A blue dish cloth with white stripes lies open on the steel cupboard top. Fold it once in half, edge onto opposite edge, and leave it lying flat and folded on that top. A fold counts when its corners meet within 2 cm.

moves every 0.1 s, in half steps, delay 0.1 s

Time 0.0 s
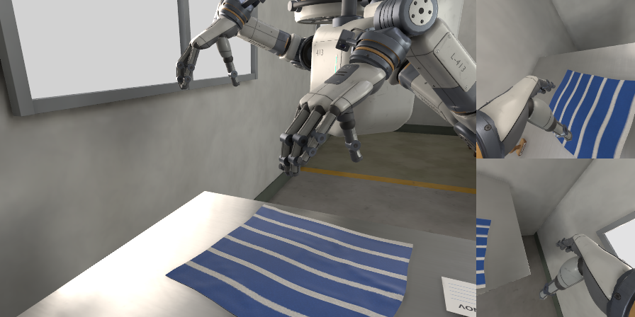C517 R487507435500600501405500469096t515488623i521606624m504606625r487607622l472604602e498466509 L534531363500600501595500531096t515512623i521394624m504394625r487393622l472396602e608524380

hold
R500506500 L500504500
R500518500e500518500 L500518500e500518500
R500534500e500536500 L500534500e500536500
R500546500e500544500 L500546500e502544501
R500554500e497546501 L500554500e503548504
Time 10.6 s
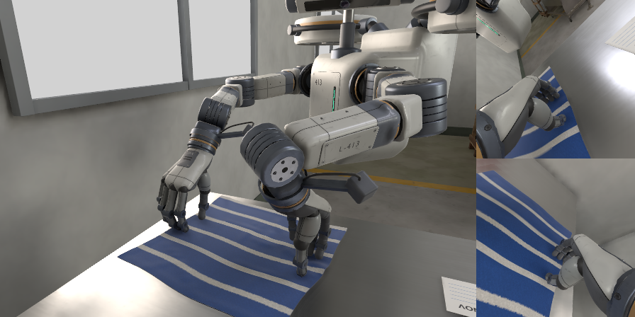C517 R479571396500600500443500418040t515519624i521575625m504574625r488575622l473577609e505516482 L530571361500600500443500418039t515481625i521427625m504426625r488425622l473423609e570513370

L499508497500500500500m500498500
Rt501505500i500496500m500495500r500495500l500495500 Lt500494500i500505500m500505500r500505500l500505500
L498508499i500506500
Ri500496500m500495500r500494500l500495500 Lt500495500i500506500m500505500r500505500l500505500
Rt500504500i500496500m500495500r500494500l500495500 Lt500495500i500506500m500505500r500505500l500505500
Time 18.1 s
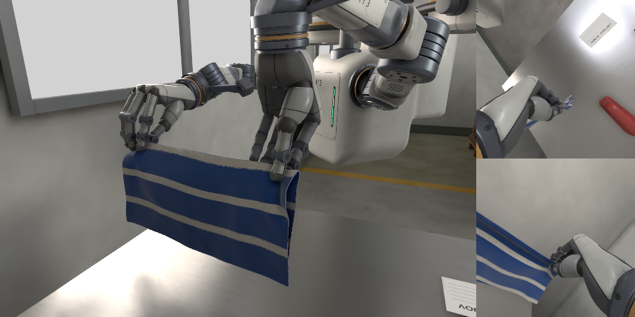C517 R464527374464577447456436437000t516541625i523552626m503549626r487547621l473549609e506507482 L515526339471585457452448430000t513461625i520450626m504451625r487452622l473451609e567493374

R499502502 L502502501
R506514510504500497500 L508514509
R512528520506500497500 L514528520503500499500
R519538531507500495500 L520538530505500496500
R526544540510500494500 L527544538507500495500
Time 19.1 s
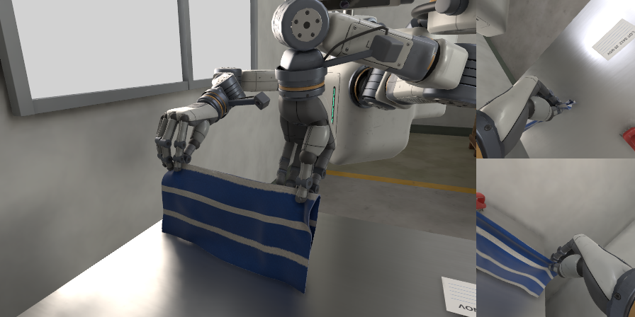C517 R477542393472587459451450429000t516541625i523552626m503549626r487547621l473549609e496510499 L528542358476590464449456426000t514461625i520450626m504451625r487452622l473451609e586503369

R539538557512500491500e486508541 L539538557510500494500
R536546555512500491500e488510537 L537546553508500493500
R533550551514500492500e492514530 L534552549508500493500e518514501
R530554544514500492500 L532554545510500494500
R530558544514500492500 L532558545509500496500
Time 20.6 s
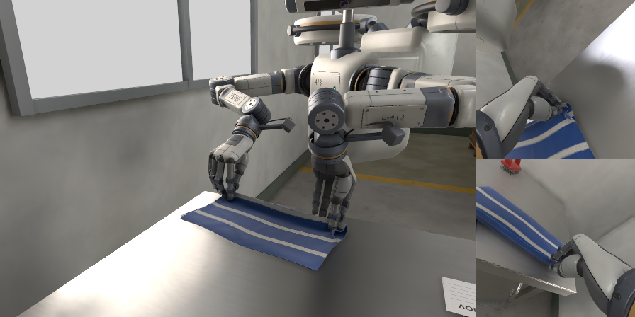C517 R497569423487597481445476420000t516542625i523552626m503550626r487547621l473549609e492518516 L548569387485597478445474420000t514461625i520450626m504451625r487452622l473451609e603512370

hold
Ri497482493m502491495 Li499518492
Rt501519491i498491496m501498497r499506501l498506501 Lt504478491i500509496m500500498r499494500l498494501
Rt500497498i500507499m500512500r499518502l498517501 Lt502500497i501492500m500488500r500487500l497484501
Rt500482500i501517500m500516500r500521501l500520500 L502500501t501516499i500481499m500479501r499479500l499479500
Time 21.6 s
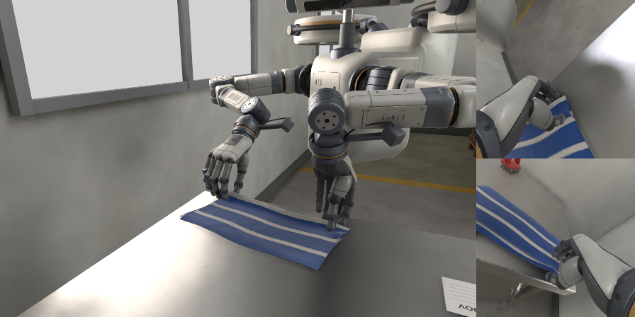C517 R497569423487597481445477420036t515521624i521572625m504572625r488572622l473574609e492518516 L549569387486597479445474420035t515479624i521428625m504428625r488429621l472426609e603512370

R500486500501500498500t500491500i500509500m500510500r500510500l500510500 L498484499503500499500t500509500i500491500m500491500r500490500l500490500
R500470500504500497500t500495500i500505500m500505500r500506500l500506500 L498470499504500497500t500506500i500494500m500495500r500494500l500495500
R496452503507498495500t500486500i500514500m500513500r500514500l501510500 L497454496507500495500t500515500i500486500m500486500r500486500l501490500
R493438505511500492500t500495500i500505500m500504500r500505500l500504500 L495438493511500492500t500505500i500495500m500495500r500495500l500496500
R482424508514500492500t500486500i500514500m500514500r500514500l500509498 L490424485515500490500t500514500i500487500m500486500r500486500l500491498
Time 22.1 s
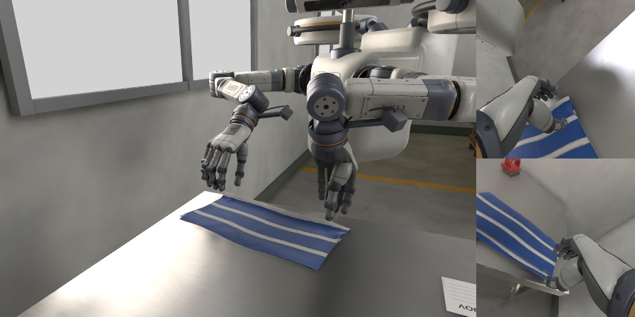C517 R496561424490598485445481419061t515509624i521585626m504584625r487586622l473587610e491513516 L548561387488598483445479419061t515491624i521415625m504415625r488414622l473413610e602511370

R477420512515500490500t500494500i500504500m500504500r500503500l500503499 L487420479516500488500t500505500i500496500m500496500r500496500l500496499
R476434514512500491500t500486500i500513500m500514500r500513499l500511496 L486436480512500491500t500514500i500487500m500486500r500488500l499487495
R478454515510500494500t500485498i500511499m500515500r500515499l500512494 L486456483511500492500t500514499i500486499m500486500r500489500l499486493e472474500
R479464513508500493500l500512494 L486466483508500493500e476460502
R479468513507500495500i500506499r500506500 L486470480507500495500r500493500e483446506
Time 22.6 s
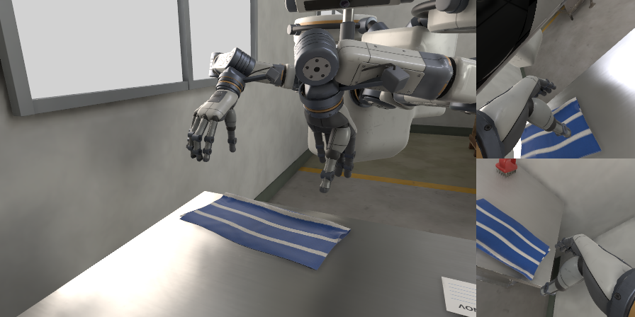C517 R490543428498600497444496418096t515489623i521602625m504605626r487606621l473600604e492499517 L545543382497600496444495417096t515511624i521395624m504395626r488398622l472399604e593504369

R476472514507498495500t500498500l499504498 L486472480507500495500e479446509
R482480511 L492480486e484462507
L497492494
hold
hold
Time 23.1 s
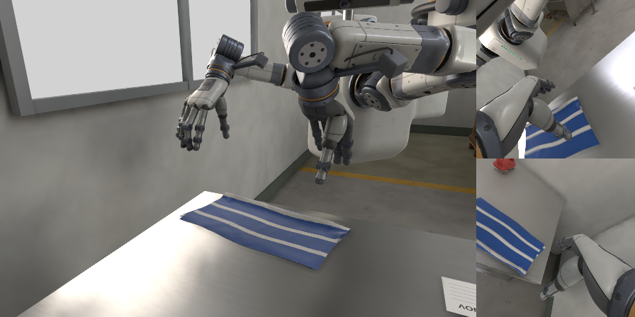C517 R487539430500600500444500417096t515487623i521606624m504606625r487607622l472604602e493497518 L543539379499600499444499417096t515512623i521394624m504394625r488393622l472399604e590495370

hold
hold
hold
hold
hold
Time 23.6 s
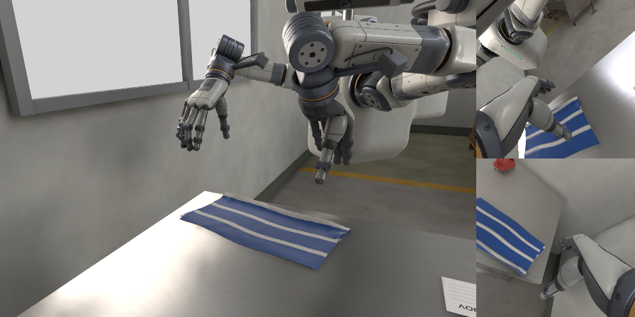C517 R487539430500600500444500417096t515487623i521606624m504606625r487607622l472604602e493497518 L543539379499600499444499417096t515512623i521394624m504394625r488393622l472399604e590495370

hold
hold
hold
hold
hold
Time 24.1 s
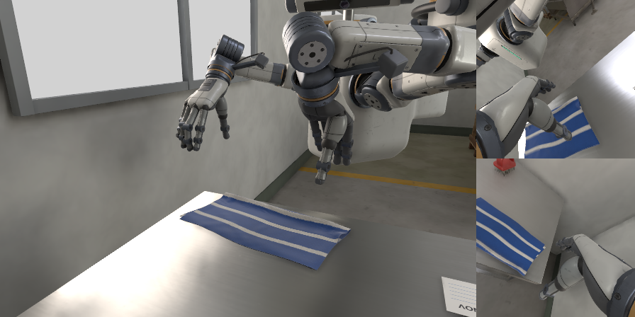C517 R487539430500600500444500417096t515487623i521606624m504606625r487607622l472604602e493497518 L543539379499600499444499417096t515512623i521394624m504394625r488393622l472399604e590496370

hold
hold
hold
hold
hold
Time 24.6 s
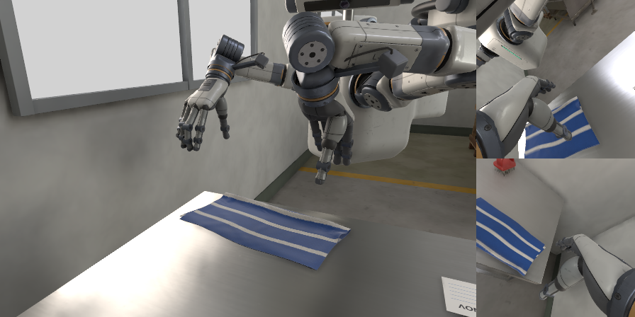C517 R487539430500600500444500417096t515487623i521606624m504606625r487607622l472604602e493497518 L543539379499600499444499417096t515512623i521394624m504394625r488393622l472399604e590496370

hold
hold
hold
hold
hold
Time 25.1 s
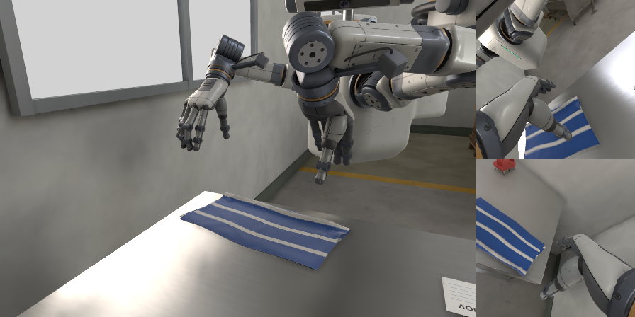C517 R487539430500600500444500417096t515487623i521606624m504606625r487607622l472604602e493497518 L543539379499600499444499417096t515512623i521394624m504394625r488393622l472399604e590495370

hold
hold
hold
hold
hold
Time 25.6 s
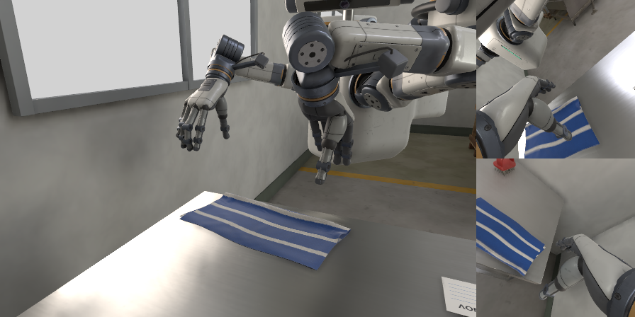C517 R487539430500600500444500417096t515487623i521606624m504606625r487607622l472604602e493497518 L543539379499600499444499417096t515512623i521394624m504394625r488393622l472399604e590495370

hold
hold
hold
hold
hold
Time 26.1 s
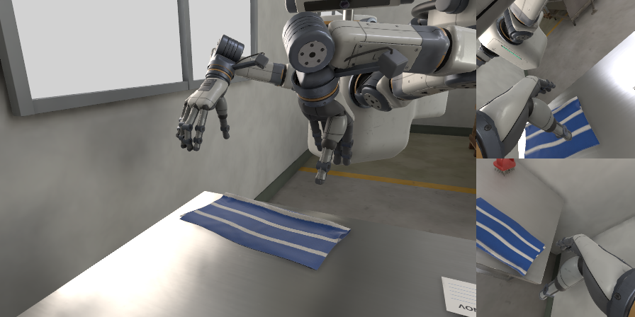C517 R487539430500600500444500417096t515487623i521606624m504606625r487607622l472604602e493497518 L543539379499600499444499417096t515512623i521394624m504394625r488393622l472399604e590495370

hold
hold
hold
hold
hold
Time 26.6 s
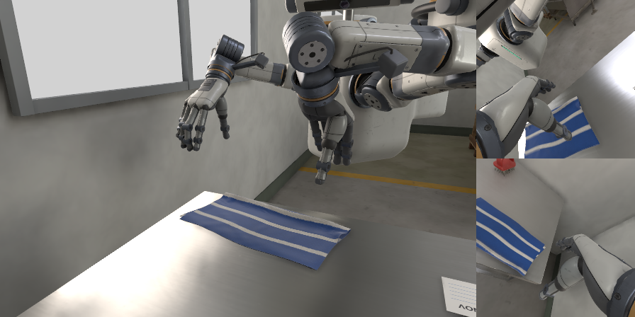C517 R487539430500600500444500417096t515487623i521606624m504606625r487607622l472604602e493497518 L543539379499600499444499417096t515512623i521394624m504394625r488393622l472399604e590495370

hold
hold
hold
hold
hold
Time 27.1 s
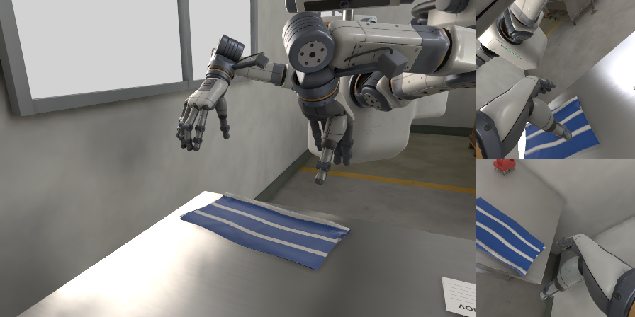C517 R487539430500600500444500417096t515487623i521606624m504606625r487607622l472604602e493497518 L543539379499600499444499417096t515512623i521394624m504394625r488393622l472399604e590495370

hold
hold
hold
hold
hold
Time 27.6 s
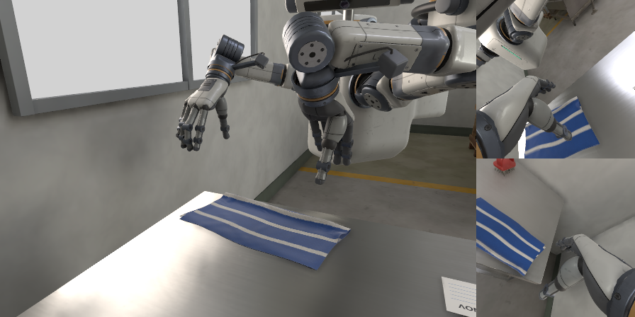C517 R487539430500600500444500417096t515487623i521606624m504606625r487607622l472604602e493497518 L543539379499600499444499417096t515512623i521394624m504394625r488393622l472399604e590495370

hold
hold
hold
hold
hold
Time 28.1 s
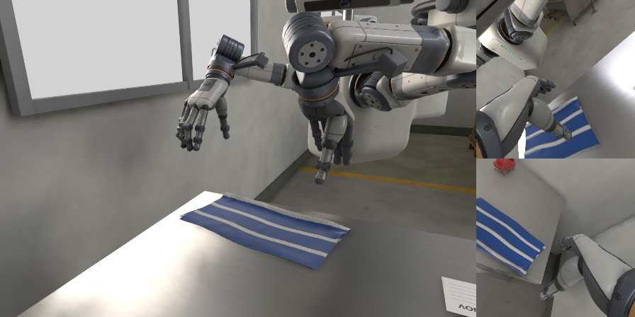C517 R487539430500600500444500417096t515487623i521606624m504606625r487607622l472604602e493497518 L543539379499600499444499417096t515512623i521394624m504394625r488393622l472399604e590495370

done
